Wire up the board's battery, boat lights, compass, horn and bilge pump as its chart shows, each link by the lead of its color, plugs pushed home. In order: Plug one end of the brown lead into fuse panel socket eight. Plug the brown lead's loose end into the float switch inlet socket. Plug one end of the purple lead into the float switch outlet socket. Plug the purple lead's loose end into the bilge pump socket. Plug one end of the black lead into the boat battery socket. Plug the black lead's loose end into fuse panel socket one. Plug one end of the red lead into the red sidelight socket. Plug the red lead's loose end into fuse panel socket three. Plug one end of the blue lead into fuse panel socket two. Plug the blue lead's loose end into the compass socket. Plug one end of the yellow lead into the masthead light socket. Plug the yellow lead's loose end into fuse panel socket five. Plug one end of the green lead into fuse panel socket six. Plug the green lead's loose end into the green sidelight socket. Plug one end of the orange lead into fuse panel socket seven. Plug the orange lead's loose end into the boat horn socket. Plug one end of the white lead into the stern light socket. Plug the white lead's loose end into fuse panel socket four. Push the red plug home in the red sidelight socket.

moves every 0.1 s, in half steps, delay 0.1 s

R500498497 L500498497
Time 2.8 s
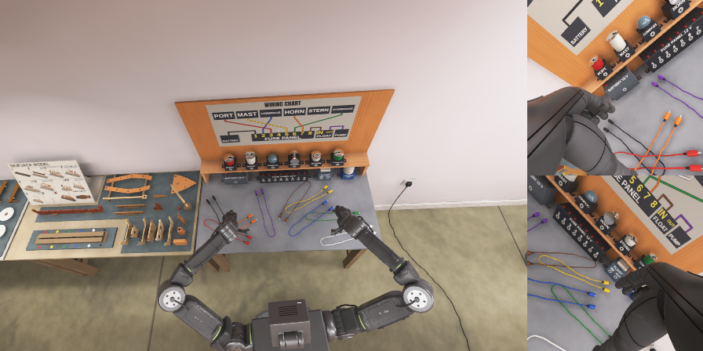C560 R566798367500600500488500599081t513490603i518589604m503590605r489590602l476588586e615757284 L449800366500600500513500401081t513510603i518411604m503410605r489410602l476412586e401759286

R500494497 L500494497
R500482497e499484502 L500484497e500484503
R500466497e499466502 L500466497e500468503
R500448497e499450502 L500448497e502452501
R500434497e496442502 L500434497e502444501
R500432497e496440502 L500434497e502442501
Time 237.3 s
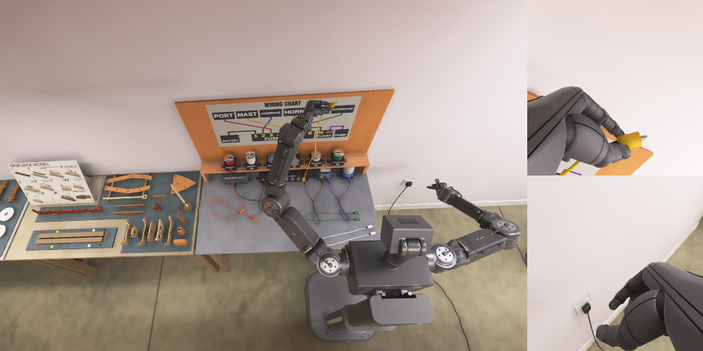C560 R715856436467581548591514539012t513522605i513557606m505536562r491533556l482533550e724782342 L548686435595518527527500404002t511471605i514451607m505462553r492464547l482465543e497745367

Lt505485495i502514495
Lt503485495
hold
Lt500485496
hold
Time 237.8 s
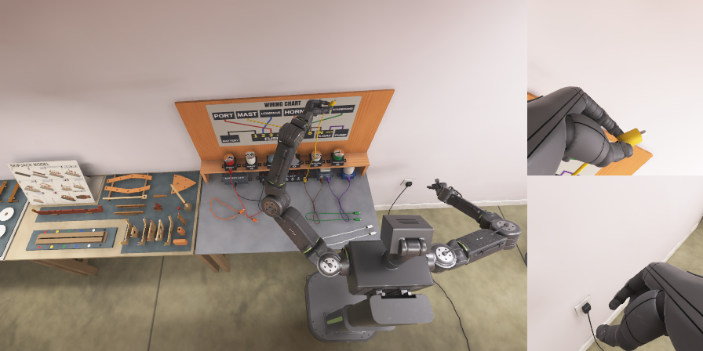C560 R715856436467581548591514539012t513522605i513557606m505536562r491533556l482533550e724782342 L548685435595517527527500404003t514472605i513450607m505462552r492464547l482465543e498745367

hold
hold
hold
hold
hold
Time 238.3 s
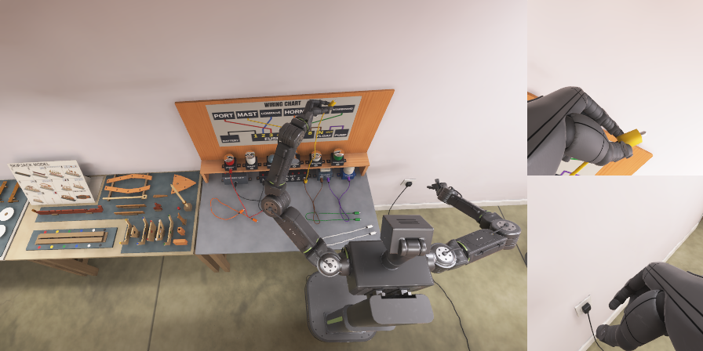C560 R715856436467581548591514539012t513522605i513557606m505536562r491533556l482533550e724782342 L548685435595517527527500404003t513472606i513451607m505462552r492464547l482465543e498745367

hold
hold
Lt500485495i503516495
hold
hold
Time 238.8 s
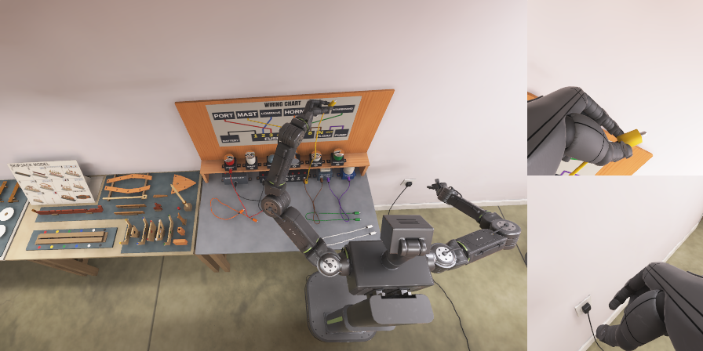C560 R715856436467581548591514539012t513522605i513557606m505536562r491533556l482533550e724782342 L548685435595517527527500404003t513471606i514450607m505462552r492464547l482465543e498745367

hold
hold
hold
hold
hold
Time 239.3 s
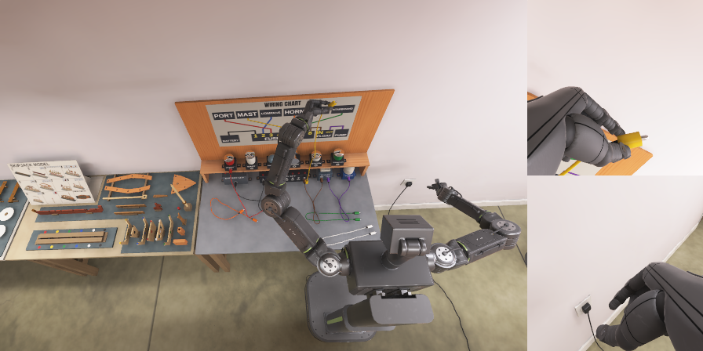C560 R715856436467581548591514539012t513522605i513557606m505536562r491533556l482533550e724782342 L548685435595517527527500404002t511471606i515450607m505462552r492464547l482465543e498745367

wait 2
L492500487499500502500
L483504478
L471510465499500504500
L460520452498500506500t504485495i501516494e461514468
L448534439497500510500e445518446
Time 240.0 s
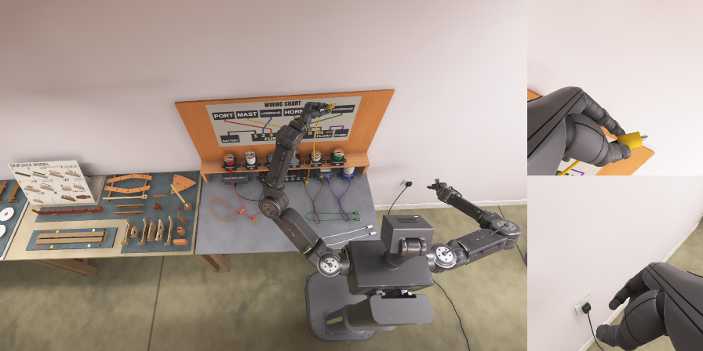C560 R715856436467581548591514539012t513522605i513557606m505536562r491533556l482533550e724782342 L546686432594519527527500404002t511471606i515450607m505462552r492464547l481465543e496746366

L439548427496502512500t504483494i502518493
L430568416495502514500t503480493i504519493
L424586410494502515500t503478491i504521491
L427610412494502515500t503476491i505523490
L433632418495502514500t503474489i505526488
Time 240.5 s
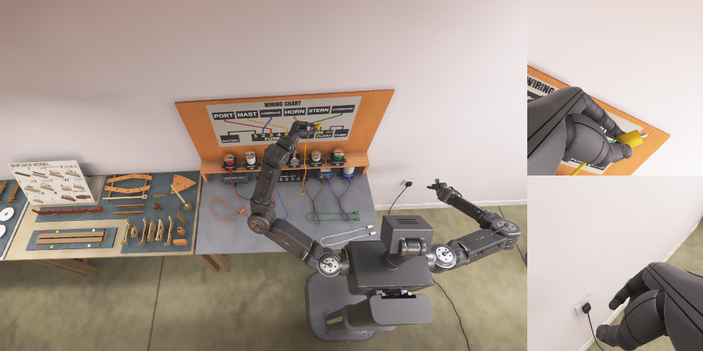C560 R715856436467581548591514539012t513522605i513557606m505536562r491533556l482533550e724782342 L533698418593526527528500404002t513472605i513451607m505462552r492464547l482465543e483753354

L444660431496502512500t503473489
L452676444496500512500
L452660461496498509500
L446634476497494508500
L434618490495490507500
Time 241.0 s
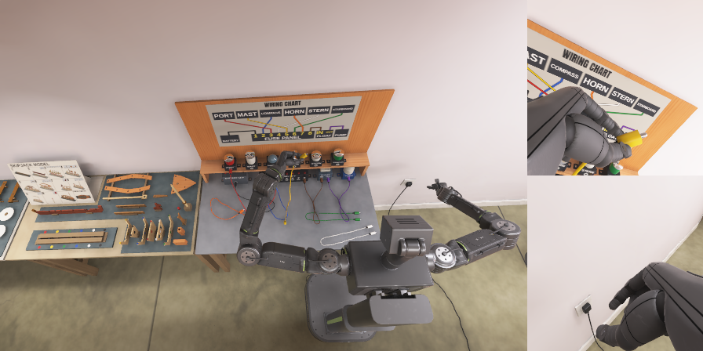C560 R715856436467581548591514539012t513522605i513557606m505536562r491533556l482533550e724782342 L522729407590533527529500404002t512471605i513451607m505462552r492464547l481465543e470770327

L423616497495486507500
L415622499495482507500e506512401
L411626498497482508500e511510412
L409628497497480508500e512514420
L408628499497480508500
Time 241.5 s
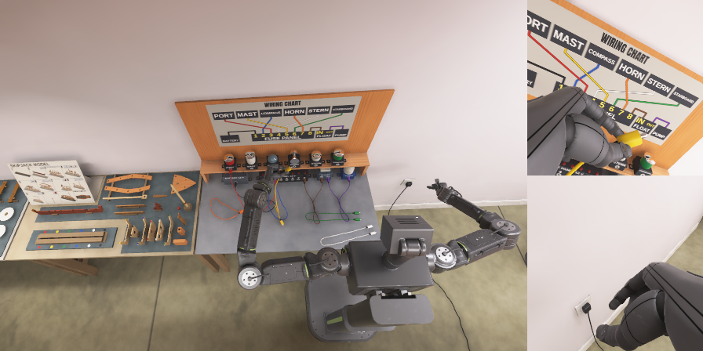C560 R715856436467581548591514539012t513522605i513557606m505536562r491533556l482533550e724782342 L506753407586537535538500407002t512471605i513451607m505462552r492464547l482465543e470773306

L408630501495478507500
L412630507494476508500
L416632514492468511500
L424632525487460515500
L434626534483452517500
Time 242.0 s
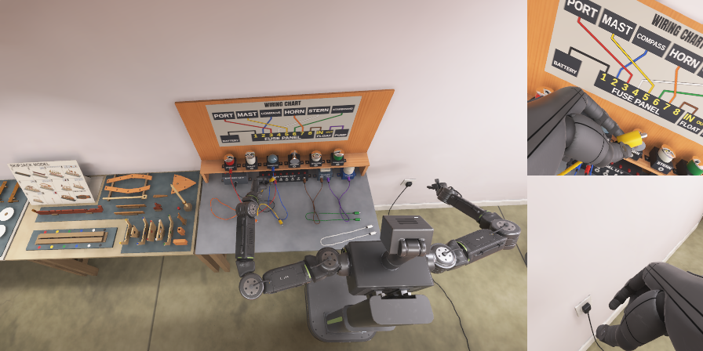C560 R715856436467581548591514539012t513522605i513557606m505536562r491533556l482533550e724782342 L489779409577543547553499415002t512471605i513451607m505462552r492464547l482465543e472775295

L445616540481448521500
L454612548479446519500
L459612554476444517500
L458612566474440513500
L452612574471436506500
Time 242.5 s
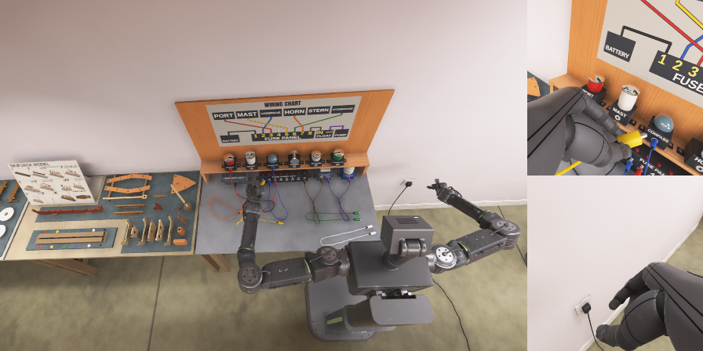C560 R715856436467581548591514539012t513522605i513557606m505536562r491533556l482533550e724782342 L477804419552559561578495438002t512471605i513451607m505462552r492464547l481465543e471768301

L450612582468436500500
L449612586464436492500t502474489i505527487
L451614590460438487500
L453614594460438484500
L461602597464446485500
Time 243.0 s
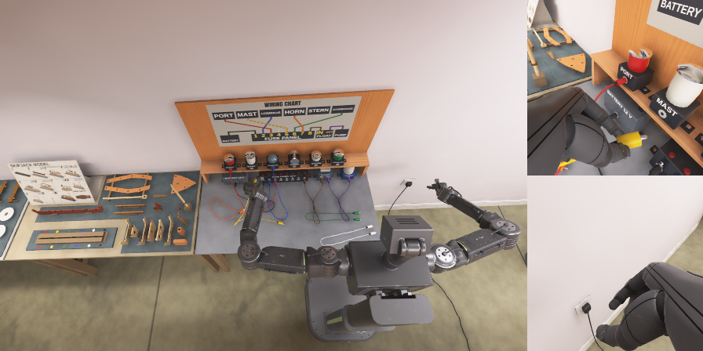C560 R715856436467581548591514539012t513522605i513557606m505536562r491533556l482533550e724782342 L466827435529574561596482477002t511471605i513451607m505462552r492464547l482465543e470779325

L473580601474460489500e556552657
L485552594483474493500t506474489
L494526581
L500508559
hold
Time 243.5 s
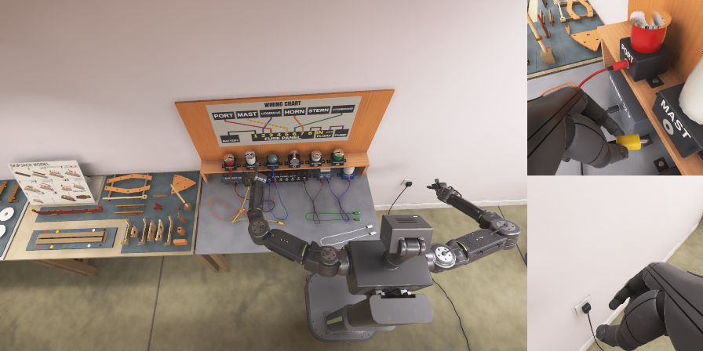C560 R715856437467581548591514539012t513522605i513557606m505536562r491533556l482533550e725782342 L461841453522581554596474501001t509471605i513451607m505462552r492464547l481465543e479789352

Lt508474489
Lt508477491i504523490
Lt507484495i502517494
L500498500t506486496i502515495
hold
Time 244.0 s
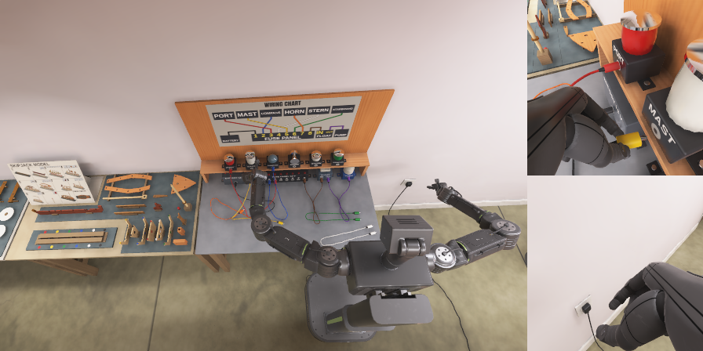C560 R715856436467581548591514539012t513522605i513557606m505536562r491533556l482533550e725782341 L461841456521581555597474502002t512471605i513450607m505462552r492464547l482465543e482790357

Lt502486495
hold
hold
hold
hold
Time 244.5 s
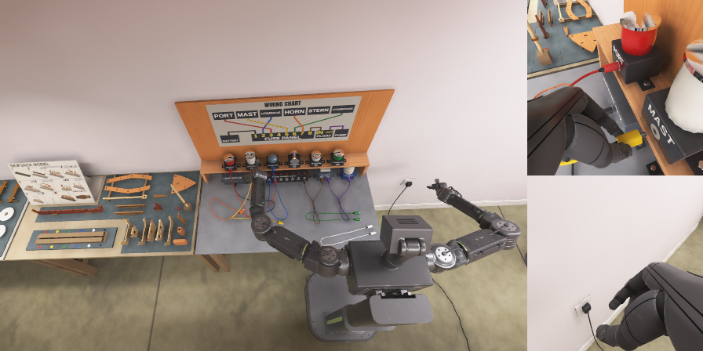C560 R715856436467581548591514539012t513522605i513557606m505536562r491533556l482533550e725782342 L461841456521581555597474502003t513472605i513450607m505462552r492464547l481465543e482790357

L502496504t500487496i502514495
L503496510t500488497i502513496m500500501
L504496512r500500501
L502498511t501489497i502512496l501500501
L499498512m500500501
L501498513m500500502r500500501
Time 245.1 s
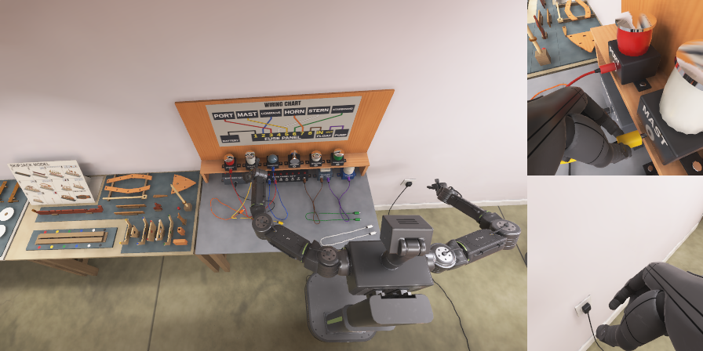C560 R715856436467581548591514539012t513522605i513557606m505536562r491533556l482533550e725782342 L462841458521581555597474502003t512472605i513450607m505462553r492464547l482465543e483790359

Li502511497l500501501
Lt501489497r500501501
Lt502488497i502513496
Li502515495
Lt502487496i502516495m500500499r500499499l500499499
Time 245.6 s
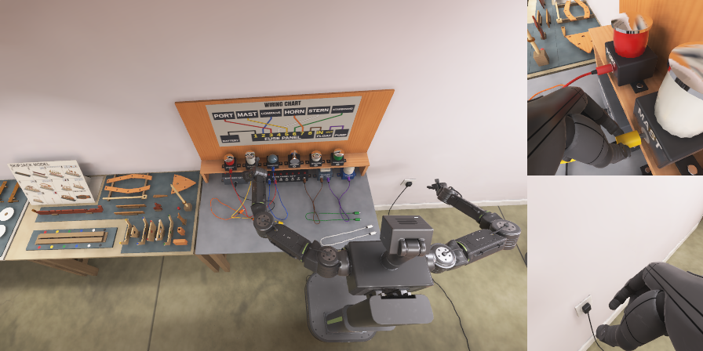C560 R715856436467581548591514539012t513522605i513557606m505536562r491533556l482533550e725782342 L461841459520581555597474502003t511471605i513450607m505462555r492465549l482466544e484790361

Lt503485495i503516494m500500498
Lt503484495i503517494
Lt503481493i504521491
L508496503t505472487i506530485
L512494504t505466483i507534480
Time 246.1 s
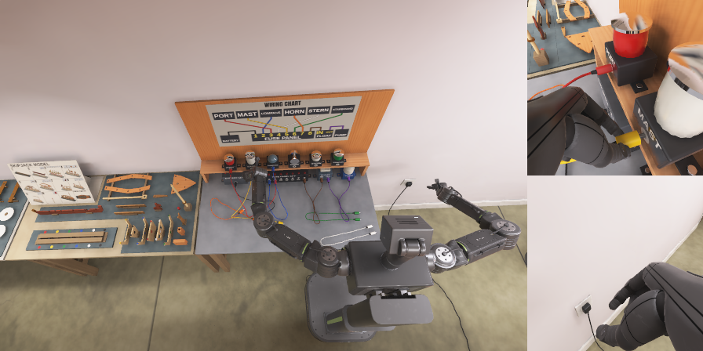C560 R715856436467581548591514539012t513522605i513557606m505536562r491533556l482533550e725782342 L461841460520581555597474502002t511471605i513451607m505462553r492464548l482465543e484790361

L516492509i507535480r500500499
L516492512
L515494513
L511496515
L504500515
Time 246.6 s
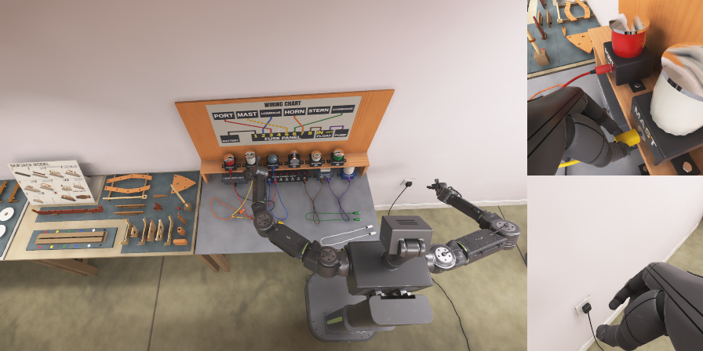C560 R715856436467581548591514539012t513522605i513557606m505536562r491533556l482533550e724782342 L462840460520581555597474503001t512470605i513450607m506462553r492464547l482465543e485790362

L500500514
L501500516
hold
L510498514
Lt508469485l500500499
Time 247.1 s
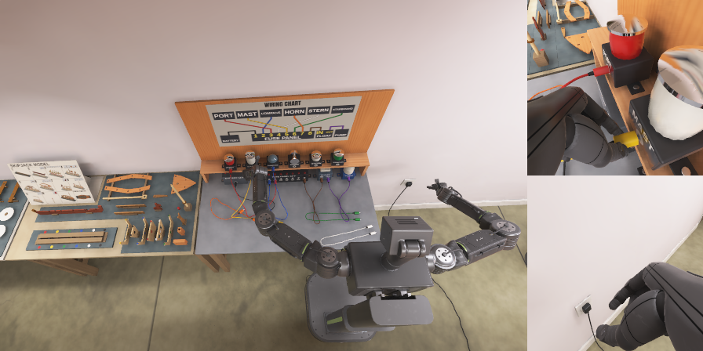C560 R715856436467581548591514539012t513522605i513557606m505536562r491533556l482533550e724782342 L461840461520581554597474503001t509469605i513450607m506462553r492464547l482465543e486791363

L514498512
hold
hold
Lt510470485i508536480
hold
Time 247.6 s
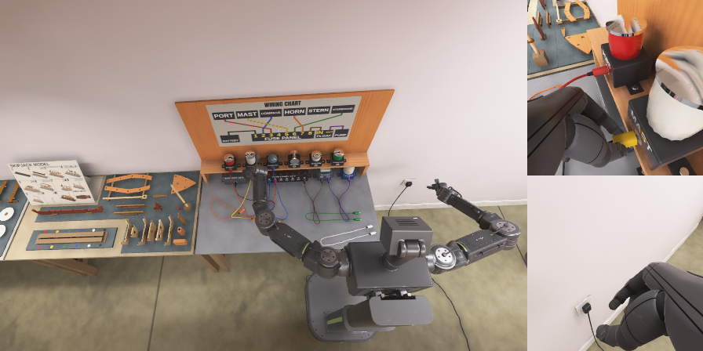C560 R715856436467581548591514539012t513522605i513557606m505536562r491533556l482533550e724782342 L462840461520581555597474503000t508468604i513449607m506462553r492464547l481465542e487791364

hold
hold
hold
hold
L502498501t507477490i506529487
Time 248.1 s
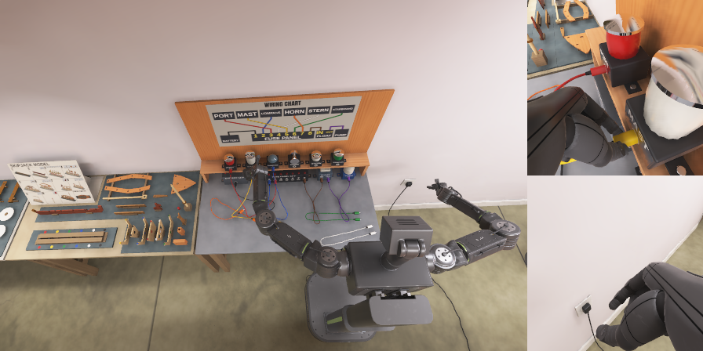C560 R715856436467581548591514539012t513522605i513557606m505536562r491533556l482533550e724782342 L462840462520581555597474503001t510469605i513449607m506462553r492464547l481465542e487791364

L494500498t502492497i502510497
L492500497t500501500i500499500
L493498495i500498500
L494486488t501500500i500498500
L490472476t501501500i500498500
L491462450500508500500t501504499i499495499m500500501r500501501l500500501
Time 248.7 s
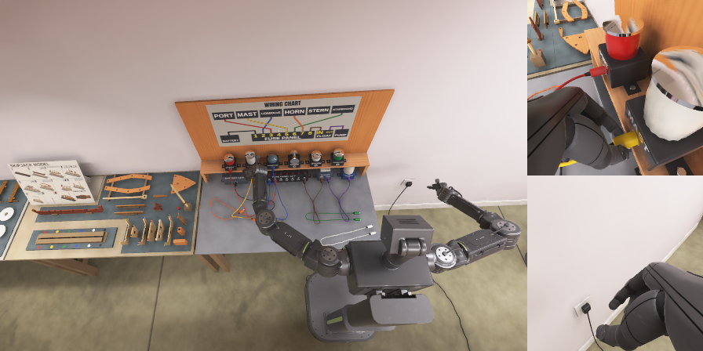C560 R716856436467581548591514538012t513522605i513557606m505536562r491533556l482533550e725782341 L462840462521581555597474502005t509472605i513447607m506462553r492464547l481465542e486791363

L499460426500520503500t502508499i499494499m500501504r500502503l501502502
L515476410502542504500t502506500i500496499m500501503r500501505l500501503
L534496404503562507500t502503500i500499499m500501506r500501504l501501505
L545514402504578508500t501500500
L551524404506584509500i500501500m500500504r500500502
